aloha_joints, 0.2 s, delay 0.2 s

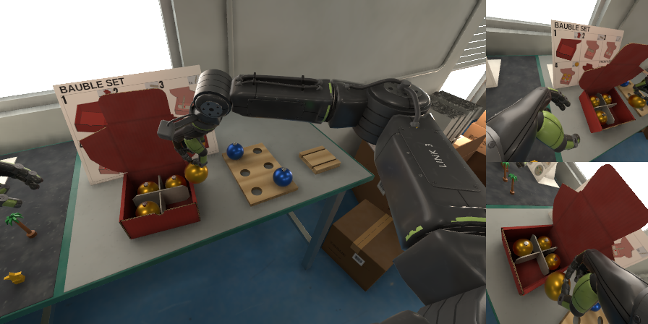R joints 96 35 -90 97 75 -67 37, 536 -86 147, -8 -7 -99, 88 47 -10, 3, tips 18 31 106, 19 54 108, 7 44 67, -10 42 60, -22 40 54. L joints 64 56 -45 85 99 -74 37, 538 245 191, -25 -68 -69, -96 8 26, 57, tips 15 -11 124, 23 -83 125, 7 -83 125, -10 -40 66, -22 -39 60. Torso joints 339. Base. Camera 100 -32 532, 68 -30 -67, -40 -92 0
[1.116, 0.978, -0.782, 1.486, 1.731, -1.293, 0.652, 0.60, 0.015, -0.011, 0.124, 0.023, -0.083, 0.125, 0.007, -0.083, 0.125, -0.010, -0.040, 0.066, -0.022, -0.039, 0.060, 1.668, 0.616, -1.579, 1.697, 1.317, -1.167, 0.644, 0.04, 0.018, 0.031, 0.106, 0.019, 0.054, 0.108, 0.007, 0.044, 0.067, -0.010, 0.042, 0.060, -0.022, 0.040, 0.054, 0.339, 0.000, 0.000, 0.000]

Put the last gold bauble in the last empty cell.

[1.104, 0.972, -0.763, 1.489, 1.721, -1.300, 0.655, 0.60, 0.015, -0.010, 0.124, 0.023, -0.083, 0.125, 0.007, -0.083, 0.125, -0.010, -0.040, 0.065, -0.021, -0.039, 0.060, 1.645, 0.469, -1.573, 1.628, 1.374, -1.139, 0.530, 0.01, 0.018, 0.031, 0.105, 0.019, 0.051, 0.106, 0.007, 0.044, 0.067, -0.010, 0.042, 0.060, -0.022, 0.040, 0.054, 0.340, 0.000, 0.000, 0.000]
